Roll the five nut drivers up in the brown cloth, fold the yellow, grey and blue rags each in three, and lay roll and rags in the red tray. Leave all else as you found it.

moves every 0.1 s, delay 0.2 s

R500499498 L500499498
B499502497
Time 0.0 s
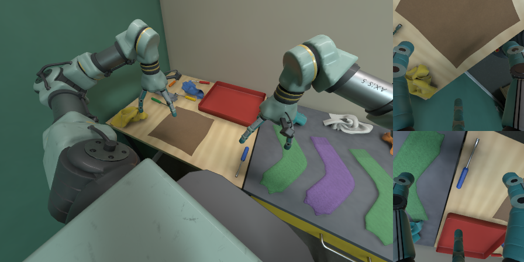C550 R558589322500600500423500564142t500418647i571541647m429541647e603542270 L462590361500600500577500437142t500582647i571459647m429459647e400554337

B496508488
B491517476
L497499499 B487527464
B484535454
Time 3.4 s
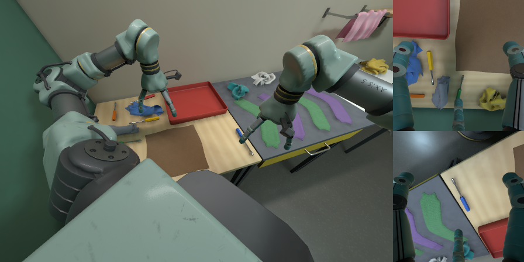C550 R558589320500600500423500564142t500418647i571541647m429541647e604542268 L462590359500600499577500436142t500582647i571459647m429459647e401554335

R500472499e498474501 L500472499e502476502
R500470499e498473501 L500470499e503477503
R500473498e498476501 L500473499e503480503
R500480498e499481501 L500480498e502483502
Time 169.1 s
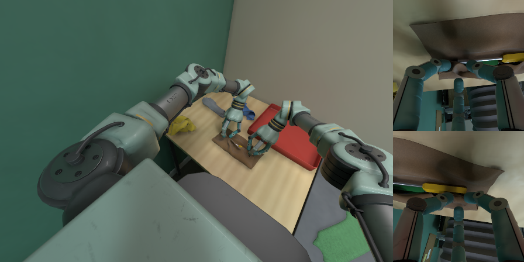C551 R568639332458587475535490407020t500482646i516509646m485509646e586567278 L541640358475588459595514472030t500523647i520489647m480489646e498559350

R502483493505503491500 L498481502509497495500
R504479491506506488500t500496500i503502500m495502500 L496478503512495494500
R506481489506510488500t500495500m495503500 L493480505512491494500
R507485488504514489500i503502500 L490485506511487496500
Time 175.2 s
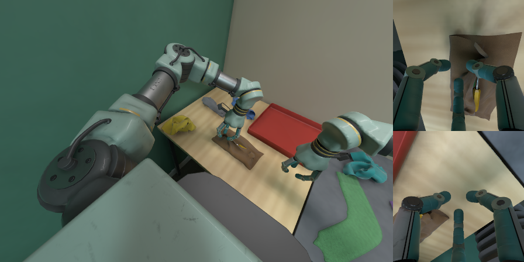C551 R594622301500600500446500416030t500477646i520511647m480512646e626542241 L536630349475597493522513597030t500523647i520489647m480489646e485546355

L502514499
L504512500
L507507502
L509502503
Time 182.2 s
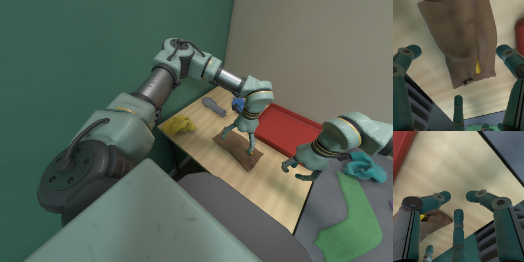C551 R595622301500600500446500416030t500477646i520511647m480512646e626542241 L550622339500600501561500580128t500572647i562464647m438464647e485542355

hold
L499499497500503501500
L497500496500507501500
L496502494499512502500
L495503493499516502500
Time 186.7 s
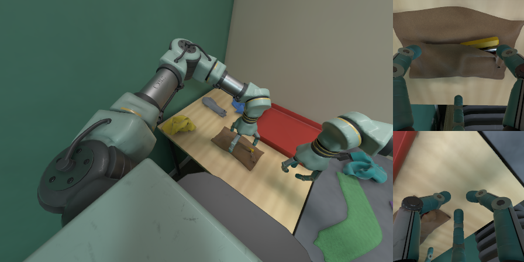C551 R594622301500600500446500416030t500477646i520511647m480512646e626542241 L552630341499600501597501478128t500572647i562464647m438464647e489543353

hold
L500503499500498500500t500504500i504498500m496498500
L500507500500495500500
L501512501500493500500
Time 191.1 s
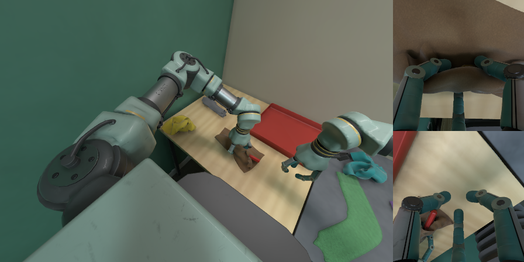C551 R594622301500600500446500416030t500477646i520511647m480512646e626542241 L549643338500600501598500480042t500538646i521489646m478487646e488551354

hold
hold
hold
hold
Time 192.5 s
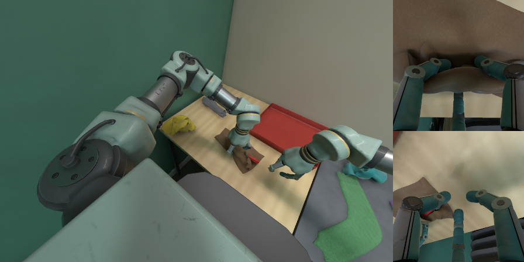C551 R584630306487598514464509407030t500477646i520511647m480512646e627552240 L548643337500600501597500478042t500538646i521489647m478487646e488551354

R490513504504495503500
R493513503
R495513503
R494513503
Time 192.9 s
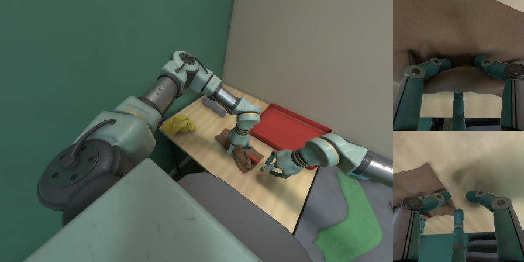C551 R578636309478595520475515404030t500477646i520511647m480512646e627560240 L548643337500600501597500478042t500538646i521489647m478487646e488551354

R494511503
R493508504
R493504504
R493502504
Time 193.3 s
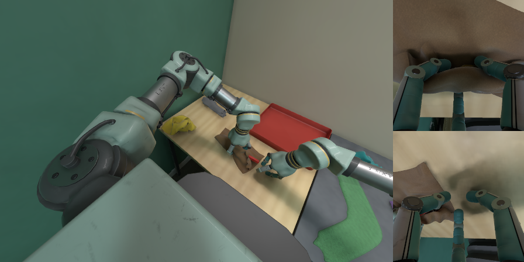C551 R576641310477595521475515404030t500477646i520511647m480512646e625563241 L548643337500600501597500478042t500538646i521489647m478487646e488551354

hold
hold
Rt500500501
R499499499
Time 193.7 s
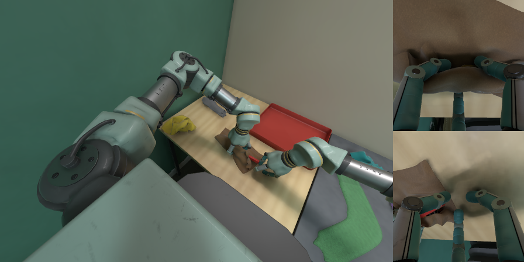C551 R574642312478595521475515404029t500477646i519511646m480512646e624565243 L548643337500600501597500478042t500538646i521489647m478487646e488551354

Ri501501501
Rt500504500i498499501m503498500
R500499500501500501500t500506500i497498501
R501499501502500502500i496498500m504498500
R503498502503500503500t500506500i495497500m504498500
R505498503504500504500t500506500i495497500m504498500
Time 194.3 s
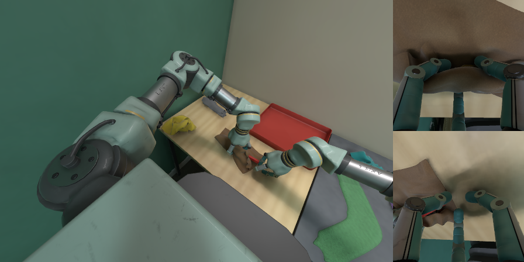C551 R574642312477595521475515404025t500480647i518510647m482511646e624565243 L548643337500600501597500478042t500538646i521489647m478487646e488551354

R506497504505500505500t500506500m504497500
R506497504506500506500t500506500i495497500m504497500
R504497503505500505500t500506500i495497500m504497500
R503498502t500506500i495497500m504498500
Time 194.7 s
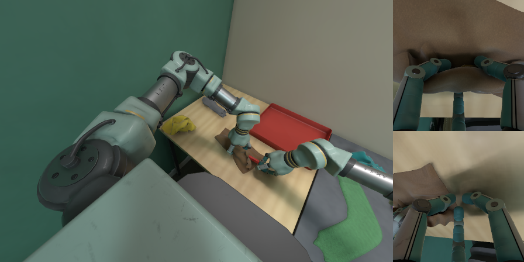C551 R575642313473593525475518405013t500487647i513507647m486508646e625567240 L548643337500600501597500478042t500538646i521489647m478487646e488551354

R501498501502500502500t500505500i495497500m504498500
Ri495497499m504498500
R499499499i495497499m504497500
Rt500502499m505497500
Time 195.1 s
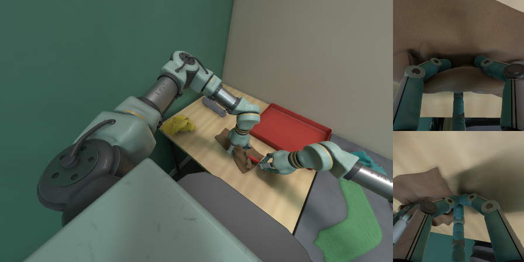C551 R577641315469590529474521406002t500494647i508505648m490506647e626569237 L548643337500600501597500478042t500538646i521489647m478487646e488551354

Rt500504498i495497497m503498498
Rt500505497i494496496m504497497
hold
Rt500506497i493496496m505497497
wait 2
Rt500505497 Li501499500
Li505496500m496497500
Li510493500m491495500
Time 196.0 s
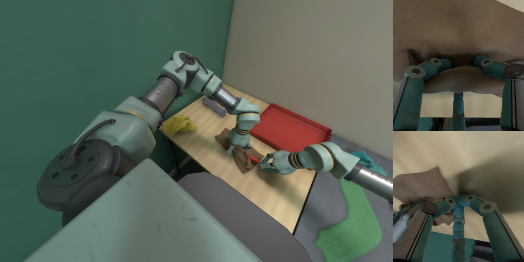C551 R577641315468590530474522406000t500494647i506504648m493505647e627569237 L548643337500600501597500478042t500538646i521489647m478487646e488551354

Li511492500m490494500
Rt500504498i494496497
Ri494497497
Li502499500
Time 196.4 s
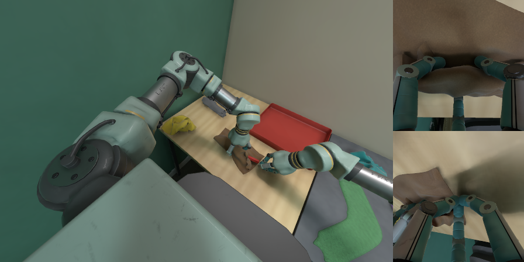C551 R577641315468590530474522406000t500494647i506504648m493504647e627569237 L548643337500600501597500478056t500538646i530483647m470482646e488551354

hold
hold
hold
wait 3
Rt500504497
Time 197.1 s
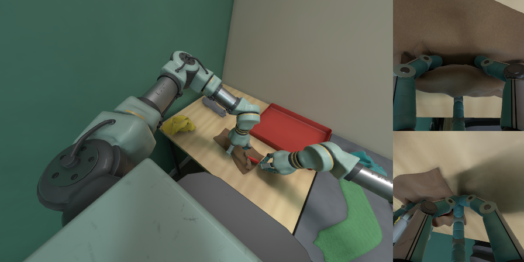C551 R577641315468590530474522406000t500494647i506505648m493504647e627569237 L548643337500600501597500478060t500538647i533481647m467481646e488551354

R498499500 Lt500501500
R495499503t500503498i495498497
R493499505
R491499506
R490499505t500504498
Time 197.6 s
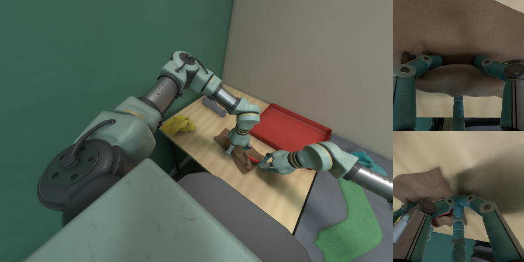C551 R576642315468590530474522406000t500493647i506504647m493504647e626569237 L548643337500600501598500478060t500539647i533481647m467481646e488551354

R489499505 Lt500499500
R489499505
R489499505
R490499505
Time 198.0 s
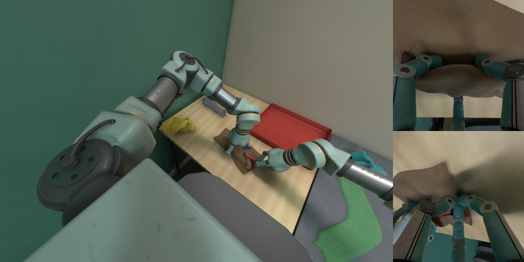C551 R572642318468590530474522406000t500493647i506504647m493504647e625570240 L548643337500600501598500478060t500539647i533481647m467481646e488551354

R490499505
R490498506
R490498505
R492498504t500509496i491495494m509495495
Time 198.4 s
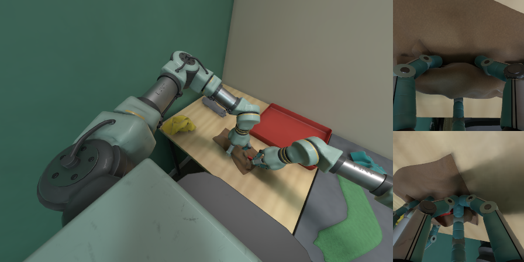C551 R569642320468590530474522406000t500493647i506504647m493504647e623570243 L548643337500600501598500478060t500538647i533481647m467481646e488551354

Rt500513494i486492491m513493492
hold
hold
Ri486491491
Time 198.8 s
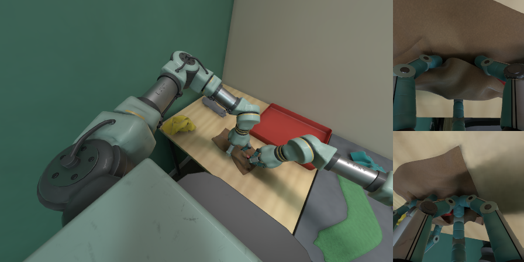C551 R567642321468590530474522406000t500495647i506505647m493505647e621570246 L548643337500600501597500478060t500538647i533481647m467481646e488551354

Rt500512494m512492492
hold
Ri486490491
Rt500512494 Lt500499500
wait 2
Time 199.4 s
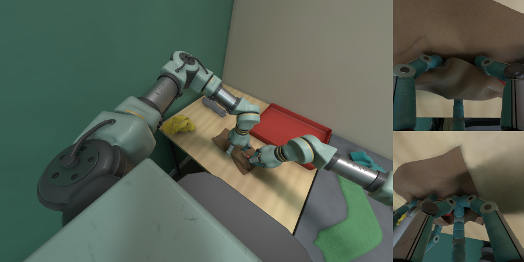C551 R567642321468590530474522406000t500496647i506505647m494505647e621571246 L548643337500600501597500478060t500538647i533481647m467481646e488551354

Lt500499501
hold
hold
hold
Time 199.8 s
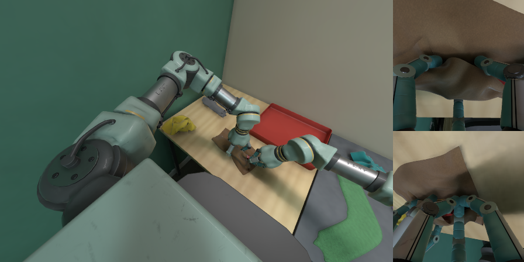C551 R567642321468590530474522406000t500496647i506505647m494505647e621571246 L548643337500600501597500478060t500537647i533481647m467481646e488551354

Lt500500499
hold
Rt500506496i491493495m507495496 Lt500501499
Rt500503498i494495497m504497498
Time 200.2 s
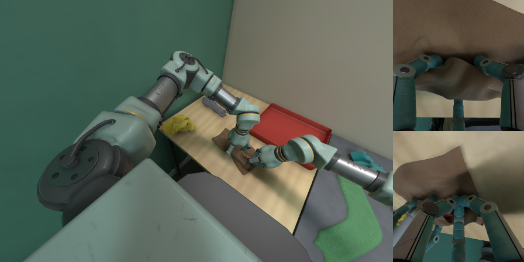C551 R567642321468590530474522406000t500496647i506505647m494505647e621571246 L548643337500600501597500478060t500537647i533481647m467481646e488551354

Ri494496497
Rt500507497i493495496m506496497
Rt500511494i488492492m510494493
Rt500513493i485490490m513492491
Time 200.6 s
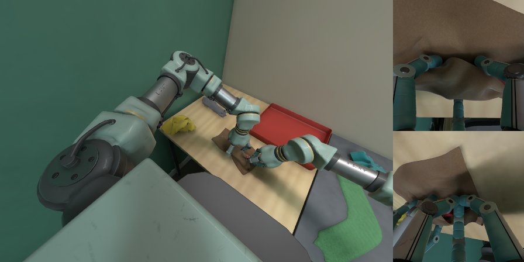C551 R567642321468590530474522406000t500494647i506505648m493505647e621571246 L548643337500600501597500478060t500538646i533481647m467481646e488551354

hold
hold
hold
hold
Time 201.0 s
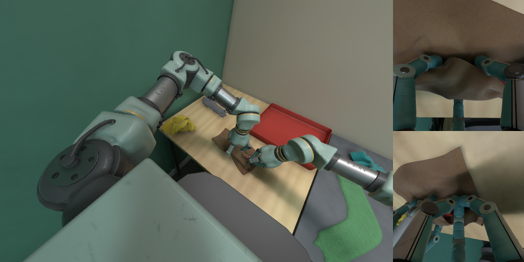C551 R567642321468590530474522406000t500495647i506505647m494505646e621571246 L548643337500600501597500478060t500538646i533481647m467481646e488551354

hold
hold
hold
hold
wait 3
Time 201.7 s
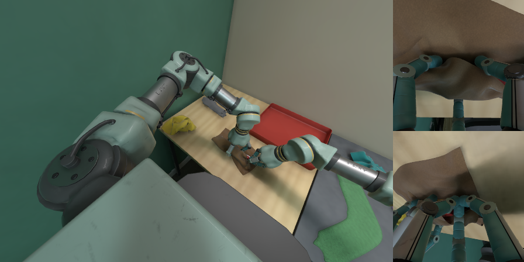C551 R567642321468590530474522406000t500495647i506505647m494505646e621571246 L548643337500600501597500478060t500538646i533481647m467481646e488551354

hold
hold
hold
hold
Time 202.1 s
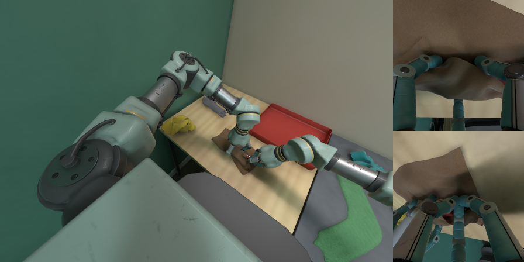C551 R567642321468590530474522406000t500495647i506505647m494505646e621571246 L548643337500600501597500478060t500538646i533481647m467481646e488551354

hold
hold
hold
hold
hold
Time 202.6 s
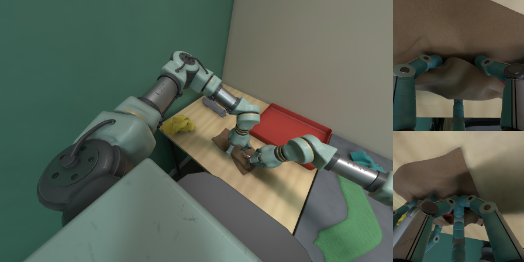C551 R567642321468590530474522406000t500495647i506505647m494505646e621571246 L548643337500600501597500478060t500538646i533481647m467481646e488551354

hold
Lt500506500i505497500m495497500
hold
hold
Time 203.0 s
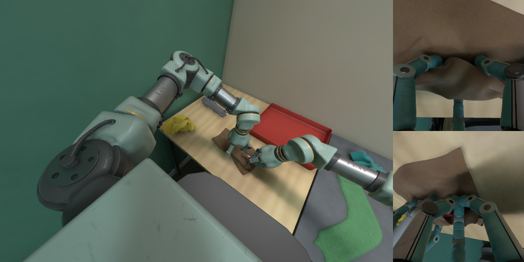C551 R567642321468590530474522406000t500495647i506505647m494505646e621571246 L548643337500600501597500478061t500538646i533481647m467481646e488551354

hold
hold
hold
hold
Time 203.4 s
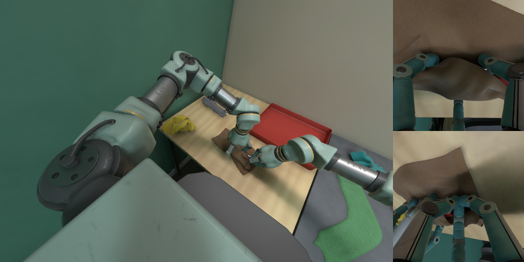C551 R567642321468590530474522406000t500495647i506505647m494505646e621571246 L548643337500600501597500478071t500544646i538478647m462478646e488551354

hold
R501499497t500511495i487491492m511493493 L499493499
R502498496t500500498i497497496m502498497 L499488499
R504497494t500485500i511505499m489505500 L500479499
R505495492t500476501i517508499m484509500 L500474499e498482500
R506494491t500481500i516509500 L498471501e496479500
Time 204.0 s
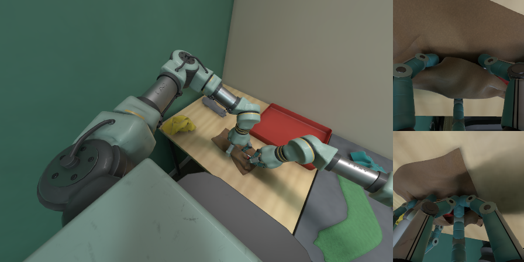C551 R567642321468590530474522406000t500495647i506505647m493505646e622570245 L548642337500600501597500478072t500544646i538478647m462478646e488550354

R506494491i511506501m490506501 L494472504499500499500
R505493493 L489477509498500498500
R502492495 L485481514496500497500
R500491496 L482485518496500496500
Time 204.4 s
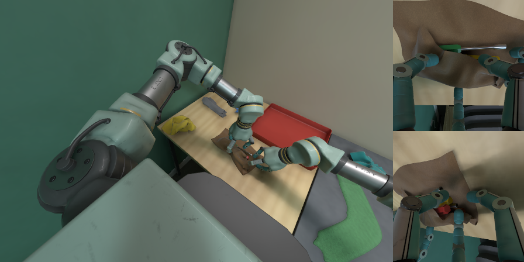C551 R569641318468590530474522406035t500473647i521513646m478513646e624570242 L547633338500600501597500478072t500544646i538478647m462478646e486543355

R500491495 L480487519496500496500
R501491495e502492499 L480487519496500496500
R501491495 L481486518496500496500
R501491496 L481486519496500496500
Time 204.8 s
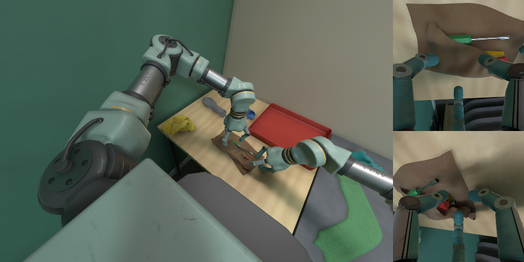C551 R570638317468590530474522406038t500473647i523513647m477514647e625568241 L542627344505600496597494478072t500544646i538478647m462478646e474541357

R500491495 L481487519496500496500
R500491496 L481487518496500496500
R500492496 L482487517497500496500
R501493496 L485489514497500496500
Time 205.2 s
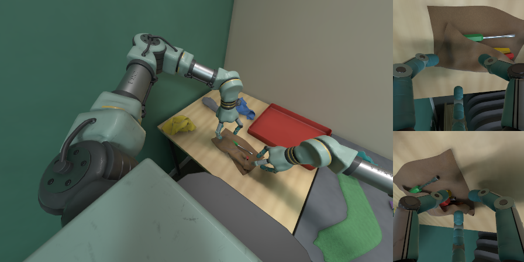C551 R571635316468590530474522406038t500473647i523514647m477514647e626565240 L535623351510599491597488478072t500544646i538478647m462478646e462540357

R501494496 L489491510
L494495505
hold
L499499499500500500500
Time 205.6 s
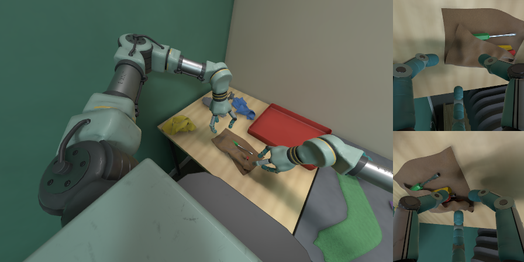C551 R571633314468590530474522406038t500473647i523514647m477514647e627564239 L530619356515598487596483479072t500544646i538478647m462478646e453540357

hold
hold
hold
hold
